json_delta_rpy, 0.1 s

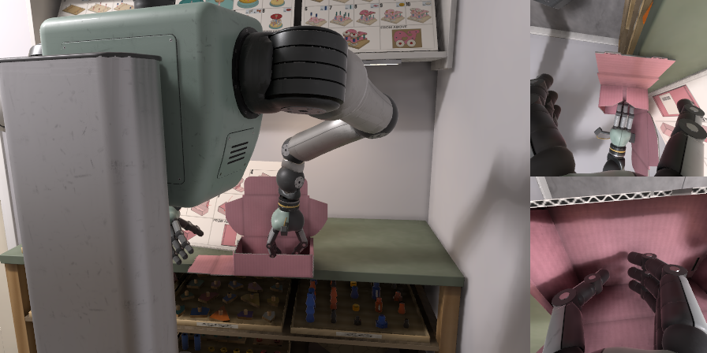R 569 -22 30, 10 10 -99, -29 95 7, 25, tips 0 -22 145, 23 21 147, 0 21 147, -23 21 147. L 454 214 70, 19 -64 -74, 95 30 -1, 126, tips 0 90 136, 23 -89 137, 0 -89 137, -23 -89 137. Base. Camera -522 -416 508, 90 38 -21, 38 -92 -2

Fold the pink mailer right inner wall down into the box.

{"right": {"position": {"x": 2.4, "y": -8.1, "z": 0.0}, "rotation": {"roll": -0.1, "pitch": -0.1, "yaw": -0.8}}, "left": {"position": {"x": 6.2, "y": -6.2, "z": 0.3}, "rotation": {"roll": 0.0, "pitch": 0.1, "yaw": -1.1}}, "base": {"forward": -3.1, "left": -2.1, "turn_left": 1.0}}
